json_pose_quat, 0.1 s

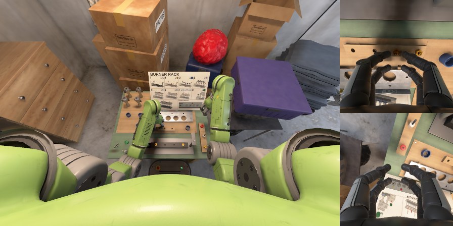R 455 -247 154, 0 0 -100, -35 94 0, 22, tips 19 -19 146, 18 19 147, -18 19 147, -18 -19 146. L 404 93 39, 0 0 -100, 1 100 0, 22, tips 18 19 146, 18 -19 146, -18 -19 147, -18 19 147. Base. Head 0 62. Camera 97 -1 806, 47 0 -88, 0 -100 0
{"right": {"position": [0.455, -0.247, 0.154], "rotation": [0.002, 0.176, -0.984, 0.000], "gripper": 0.022, "thumb": [0.019, -0.019, 0.146], "index": [0.018, 0.019, 0.147], "middle": [-0.018, 0.019, 0.147], "ring": [-0.018, -0.019, 0.146]}, "left": {"position": [0.404, 0.093, 0.039], "rotation": [0.001, -0.006, -1.000, 0.000], "gripper": 0.022, "thumb": [0.018, 0.019, 0.146], "index": [0.018, -0.019, 0.146], "middle": [-0.018, -0.019, 0.147], "ring": [-0.018, 0.019, 0.147]}, "base": [0.000, 0.000, 0.000], "head": [-0.002, 1.083]}

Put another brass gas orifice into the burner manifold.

{"right": {"thumb": [0.019, -0.018, 0.146], "middle": [-0.018, 0.020, 0.146]}, "left": {"position": [0.404, 0.092, 0.030], "rotation": [0.001, -0.005, -1.000, 0.001], "thumb": [0.018, 0.019, 0.147]}}
